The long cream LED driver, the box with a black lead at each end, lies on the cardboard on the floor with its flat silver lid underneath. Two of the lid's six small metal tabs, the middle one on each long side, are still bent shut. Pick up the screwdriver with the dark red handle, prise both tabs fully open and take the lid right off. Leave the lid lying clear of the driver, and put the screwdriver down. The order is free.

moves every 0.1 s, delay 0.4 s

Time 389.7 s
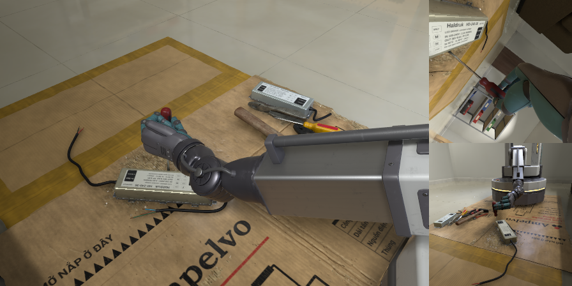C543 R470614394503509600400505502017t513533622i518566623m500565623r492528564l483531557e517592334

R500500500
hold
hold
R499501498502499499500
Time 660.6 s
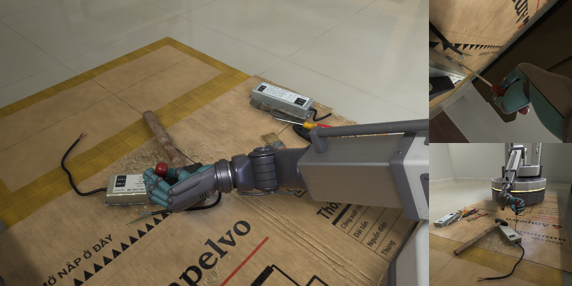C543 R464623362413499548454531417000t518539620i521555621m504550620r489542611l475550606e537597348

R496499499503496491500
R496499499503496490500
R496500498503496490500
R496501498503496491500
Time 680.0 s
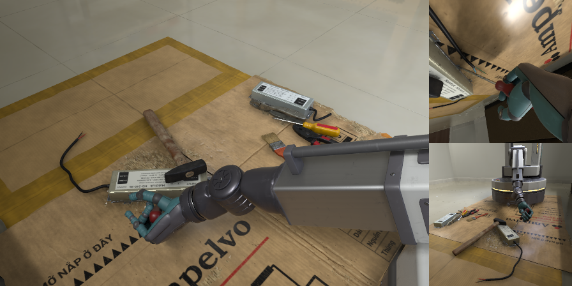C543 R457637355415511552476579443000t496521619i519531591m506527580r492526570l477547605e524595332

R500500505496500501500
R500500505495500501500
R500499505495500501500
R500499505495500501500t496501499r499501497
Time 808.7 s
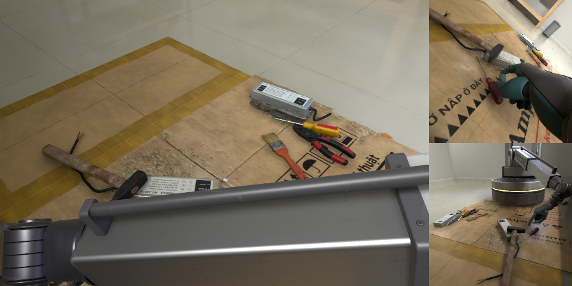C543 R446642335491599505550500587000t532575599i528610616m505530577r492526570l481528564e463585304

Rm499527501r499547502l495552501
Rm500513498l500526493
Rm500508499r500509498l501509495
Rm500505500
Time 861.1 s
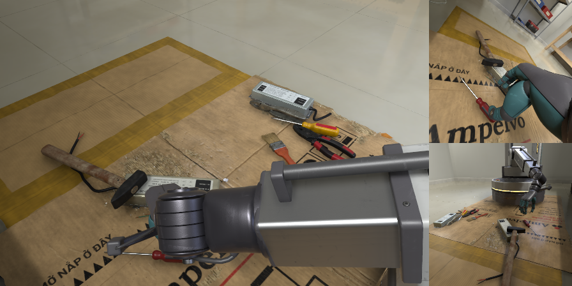C543 R471631338491600503478495598056t515512622i521583623m504583623r488583620l472584606e507575306

R500511501499510498500
R500506500500506499500
hold
hold
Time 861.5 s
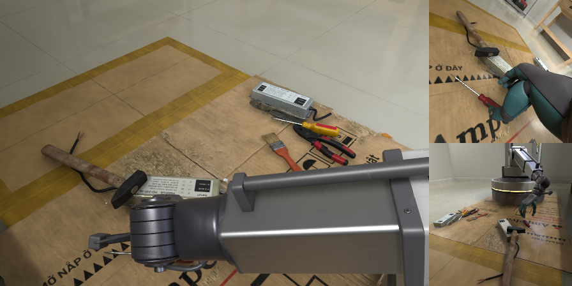C543 R471638338495600501504499600056t515512622i521583623m504583623r488583620l472584606e499580306

hold
hold
hold
hold
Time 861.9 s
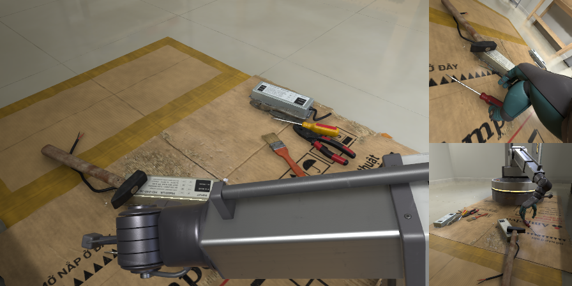C543 R471640338496600501511500599056t515512622i521583623m504583623r488583620l472584606e497581306

hold
R500509500500499500500
R501518500
R501522500500498500500
R501522500
R501519500
R500514500
R500511500
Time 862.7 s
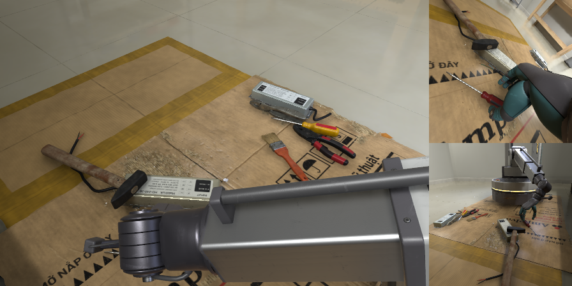C543 R472645338497600501510500600056t515512622i521583623m504583623r488583620l472584606e497586306

R500510499
R500506500
hold
Rt501500501
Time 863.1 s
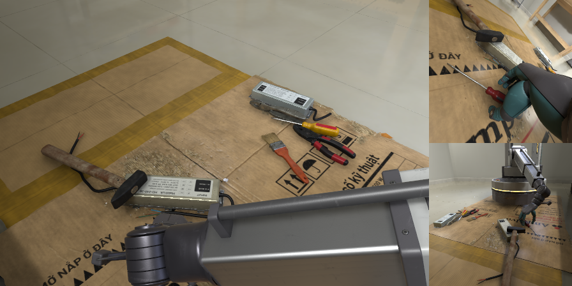C543 R472652338496600501509499600056t515512622i521583623m504583623r488583620l472584606e497592306

Rt501500501
hold
hold
Rt501501500i500497500m500499500r500498500l500498500
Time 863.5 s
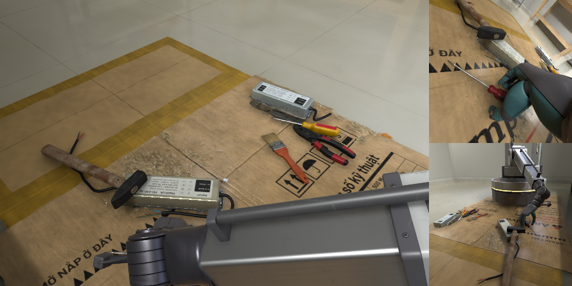C543 R472654338496600501508500600055t515513621i521583623m504583622r488583620l472584606e497593306

Rt500505500i500494500m500495500r500495500l500495501
Rl500497501
Ri500495500m500495500r500495500l501500500
Ri500495500m500496500r500495500l501499500
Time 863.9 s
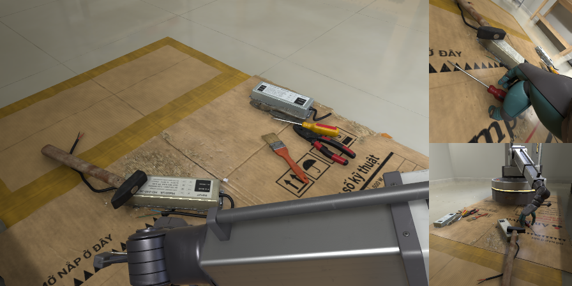C543 R472654338496600500508500600055t515513622i521583623m504583623r488583620l472584606e497593306

Ri500495500m500496500r500495500l500496501
Rt500505500i500495500m500496500r500495500l500496501
Rt500506500i500495500m500496500r500494500
Ri500495500m500496500r500494500l500496500
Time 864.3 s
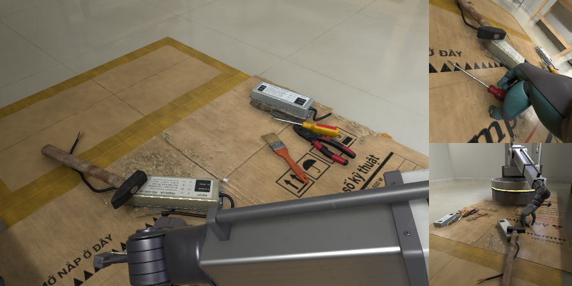C543 R472654338496600500508500600048t515514622i521576623m504577623r488577620l472581607e497594306

Rt500507499i500495500m500496500r500494500l500495500
Ri500495500m500496500r500494500
Rt500507500i500495500m500496501r500494500l500495500
Rt500506500i500495499m500496500r500494500l500493500
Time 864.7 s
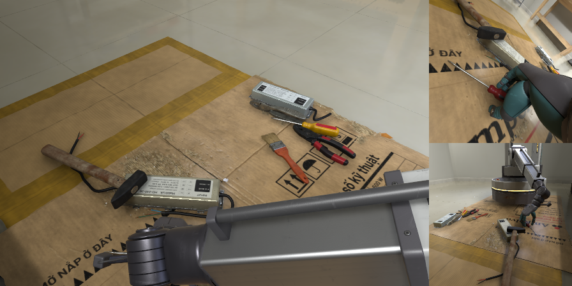C543 R472653338496600500508500600042t515514622i521570623m504573623r488571620l472577607e497594306

Rt500506500i500495499m500495500r500494500l500493500
Rt500506500m500494500r500494500l500494500
Rt500506500m500495500r500494500l500496500
Rt500507500m500495500r500494500l500497500
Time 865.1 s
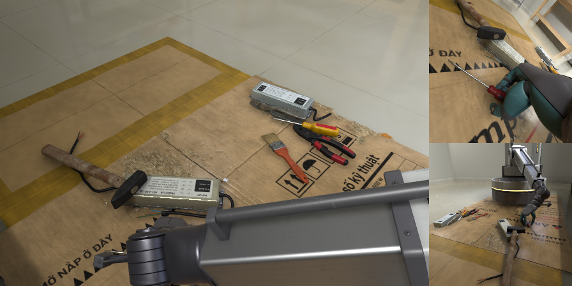C543 R472653338496600501508500600032t515520622i521564623m504569623r488563620l472571607e497594306

Rt500508500m500494500r500495500l500497500
Rt500508499m500495500
Rt500504499m500495500l500498500
Ri500505501m500495500l500497500
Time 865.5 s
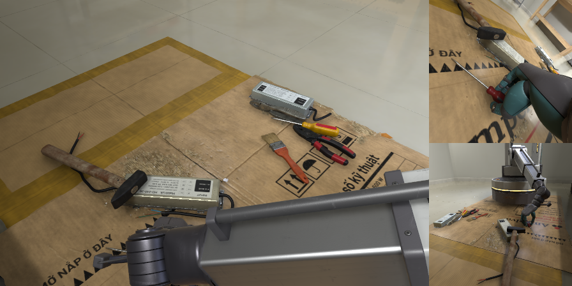C543 R472653338496600501508500600025t515522622i521560622m504564623r488556620l472563607e497594306

Rm500494500
Rt501514497i500499500m500498499r500503499l501497500
Rt503531488i499487496m500494496
Rt506545477i499478492m500489493
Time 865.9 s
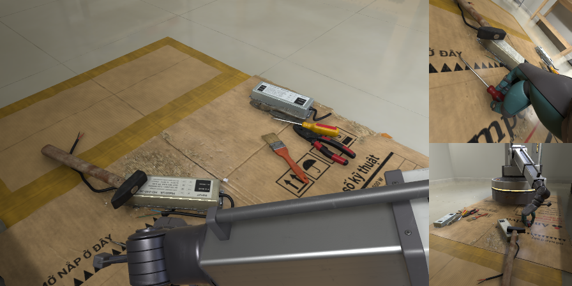C543 R472653338496600500508500600021t515524623i521560622m504558623r488553620l472560607e497594306

Rt505545474i499478491m501485492r500497498
Rt505543475i499477491m501484492r501495498
Rt504543476m501483492
hold
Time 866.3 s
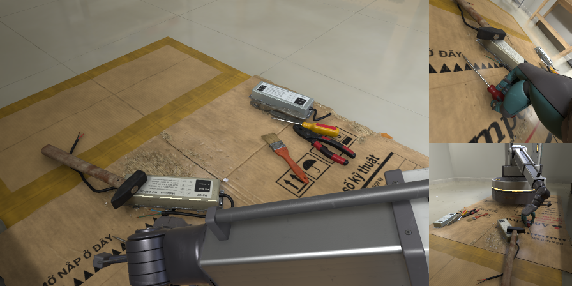C543 R472653338496600501508500600017t516528622i521561622m504557623r488555619l473557607e497594306

Ri498476491r500497499
hold
R500502500
R500495500i503474490m503483491
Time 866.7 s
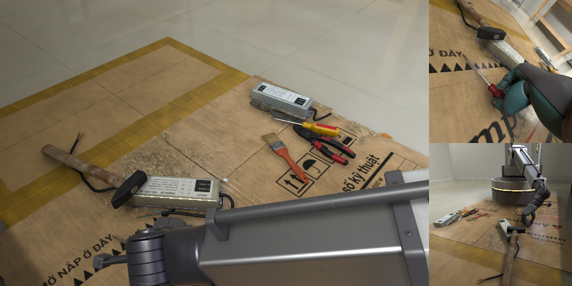C543 R472654338496600501508499600015t517529622i522561622m502557623r488554618l473557607e497594306

R499487500t501541476i504473490
R497477500
R496473500
R496475500t498542476i500476491
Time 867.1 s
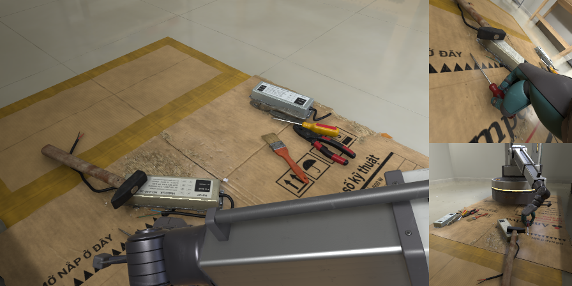C543 R472653338496600501508499600014t518531622i516563622m502557623r488552618l473557607e497593306

R497477500
R497479500
R498483500
R499491501
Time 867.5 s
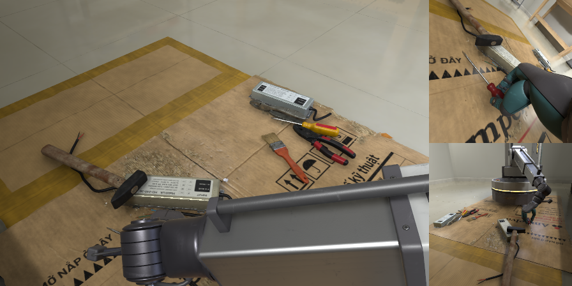C543 R470645338496600501509500600015t519530622i520561622m509559623r488553618l473557607e496584306

R499497501
Rt498542475i501476490m497481490r500497499
hold
hold
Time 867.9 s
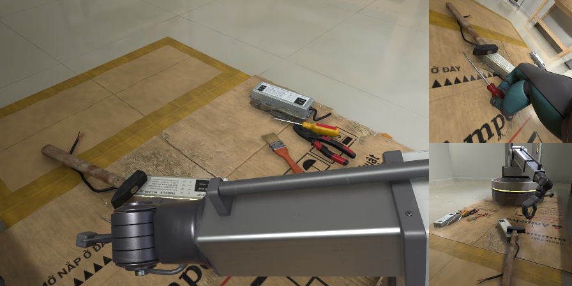C543 R469637338496600501509500600015t519530622i519561622m508558623r488553618l473557607e496578306

Rt500542476i497479492r501494498
hold
Rr502492497
Ri502476490
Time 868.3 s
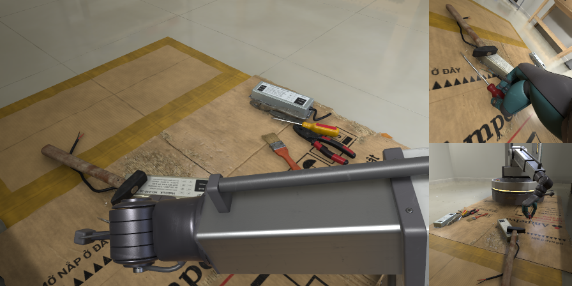C543 R469637338496600501509500600015t515529622i523560622m504559623r487555619l473557607e495578306

hold
R501498501499497501500
R502495502500494502500i500478491
R504492505501489503500
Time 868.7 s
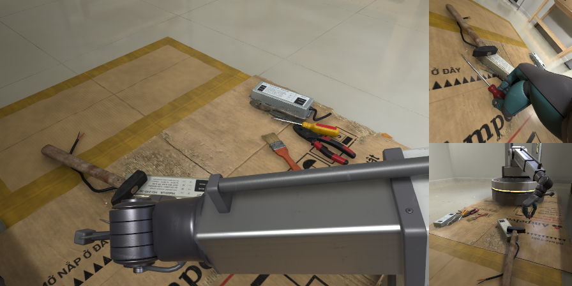C543 R469637338496600501509500600015t514529622i517561622m502558623r488555619l473557607e495578306

R504490507502485504500
R504489509504483505500
R503489509505483504500t502542477i502476491
R502490509506484503500
